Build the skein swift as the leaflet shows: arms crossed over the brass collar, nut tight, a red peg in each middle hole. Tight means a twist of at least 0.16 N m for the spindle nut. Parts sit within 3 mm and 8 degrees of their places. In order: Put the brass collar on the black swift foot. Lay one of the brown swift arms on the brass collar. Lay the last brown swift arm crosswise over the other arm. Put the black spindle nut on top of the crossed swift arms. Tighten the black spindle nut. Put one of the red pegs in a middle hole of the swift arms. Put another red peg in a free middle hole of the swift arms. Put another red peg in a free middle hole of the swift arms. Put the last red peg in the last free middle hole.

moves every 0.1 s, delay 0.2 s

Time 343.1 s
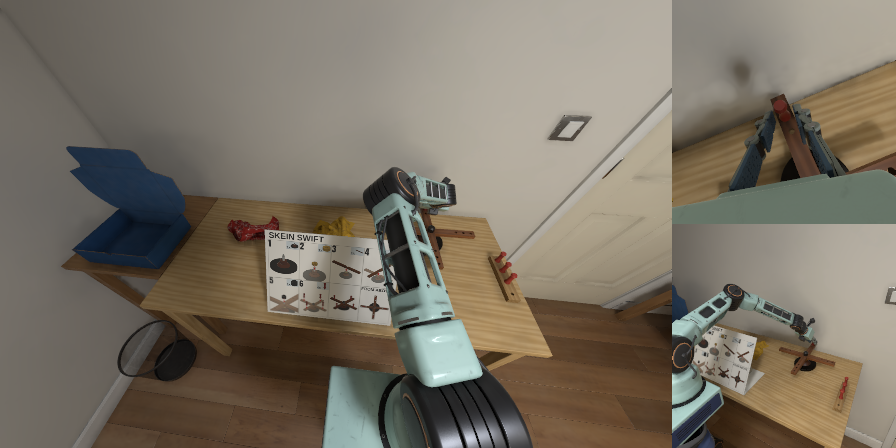C546 R602665441518573566596500474034e530575344

R511481471499504500500e492479494
R518491462499506501500e496483495
R526499453499508501500e499487496
R529503449499509500500e501490497
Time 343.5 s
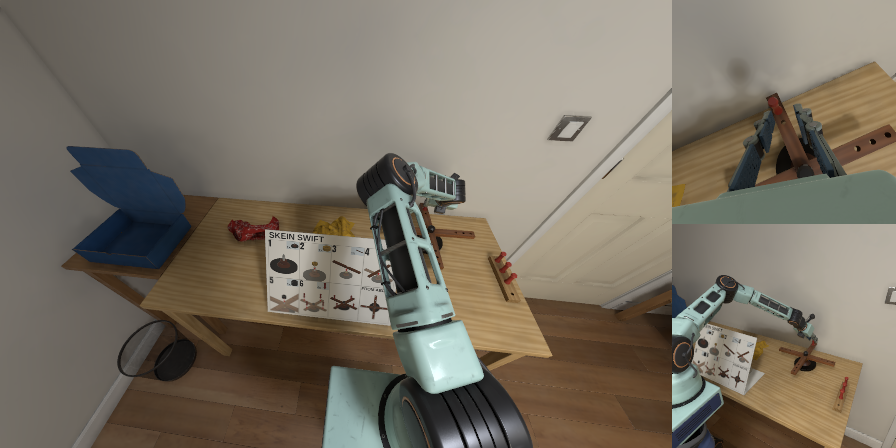C546 R605656431521573565595500470037e526566342

R531504447499509500500e503493498
R532505447499509500500e506497500
R532505446499509501500e509499501
R531505446498510501500e511499501
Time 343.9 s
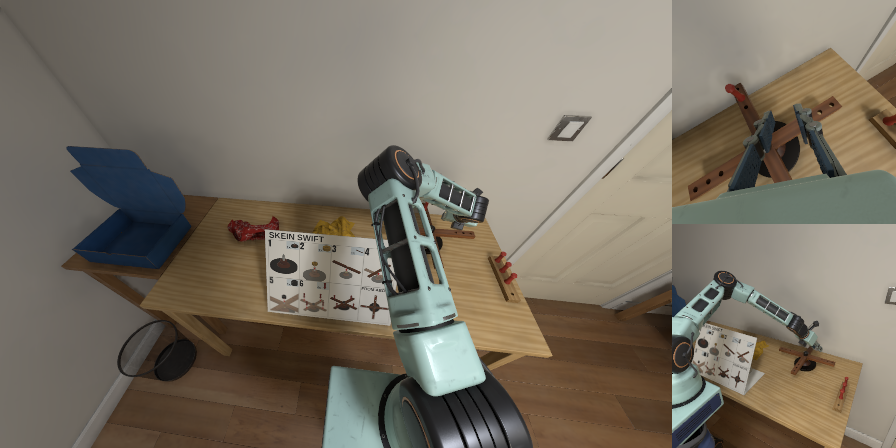C546 R618657409529574561591500458037e527562341

R531505446498510500500e513500501
R531505447499509500500e516502502
R531505447499509501500e520503502
R531505446499510501500e521504502
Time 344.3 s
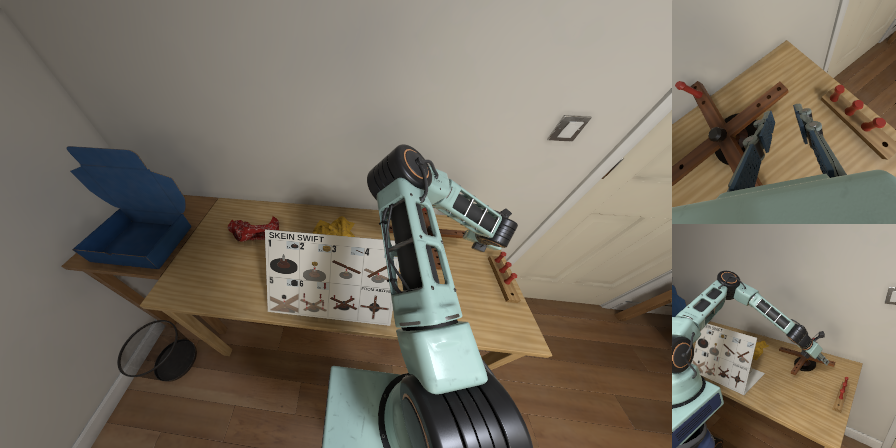C546 R632660386536575555584500445037e531562341

R530505448499509501500e524504501
R528506452499508500500e525505501
R526508459499508500500e524508501
R522511469499506500500e522511501
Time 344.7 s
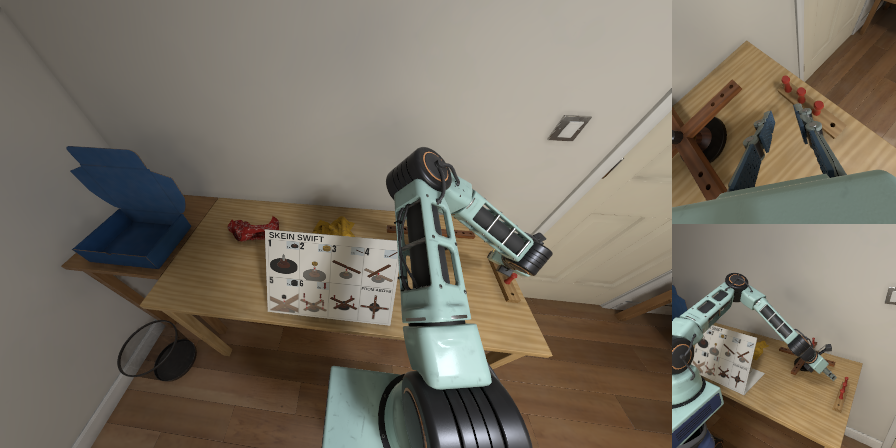C546 R646661363542576549576500435037e541563342

R514513486499503500500e515512501
R508512497e507511502
R503507501500501500500
hold
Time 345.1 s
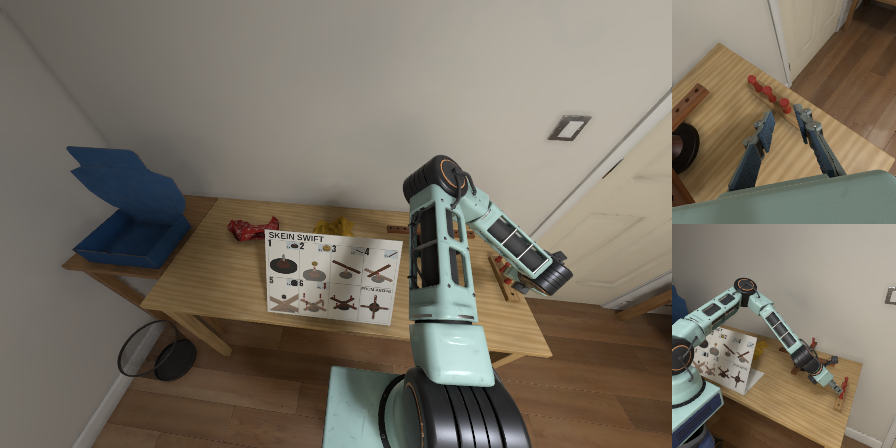C546 R654666353545577546571500430037e550567343

hold
hold
hold
R502506502
R505514505
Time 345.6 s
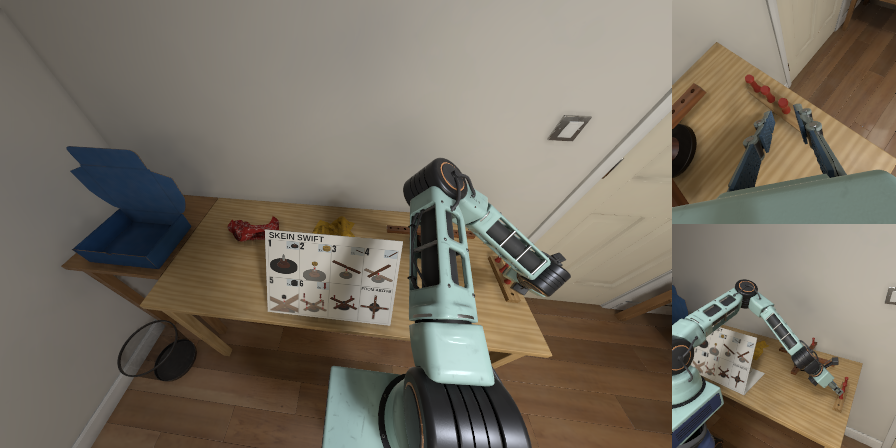C546 R654668353546577545570500429037e551569343

R508520507
R509523507e510520502
R508520507e507519502
R506517506e506515501
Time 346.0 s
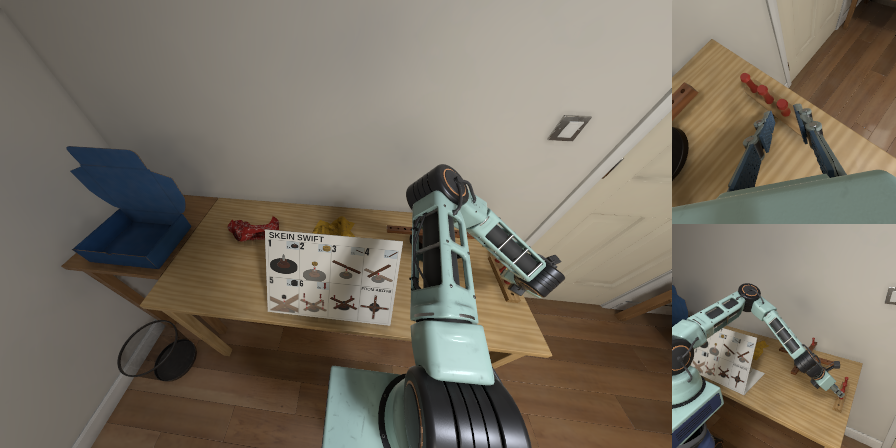C546 R657674355546577545570500429037e553573344

R504511504e503511501
R503507503e501507501
hold
R500501500
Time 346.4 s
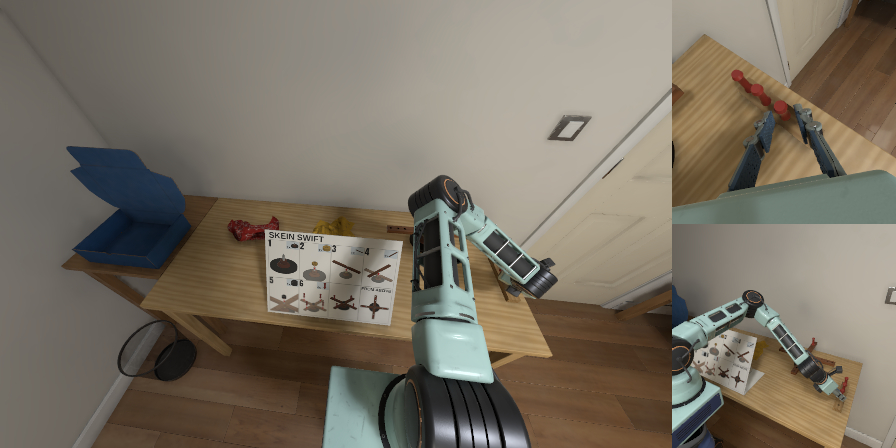C546 R660680358546577545570500429037e556580344

hold
hold
R500500500500500500463
hold
hold
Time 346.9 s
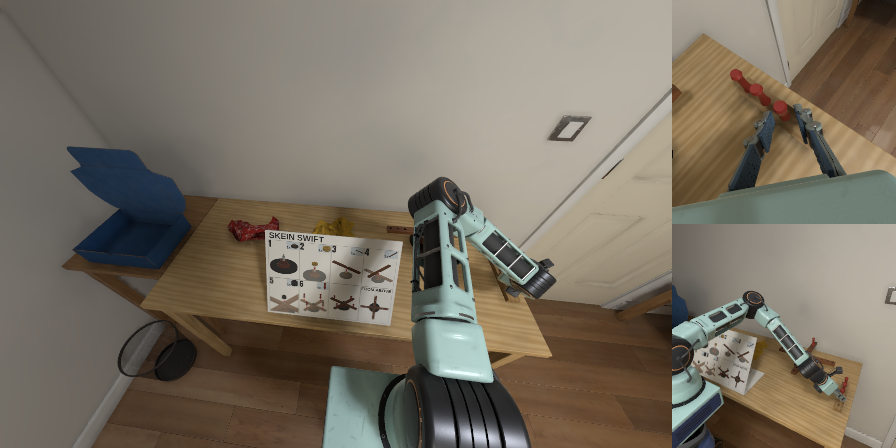C546 R660681358546577545570500429037e556581344

hold
hold
hold
hold
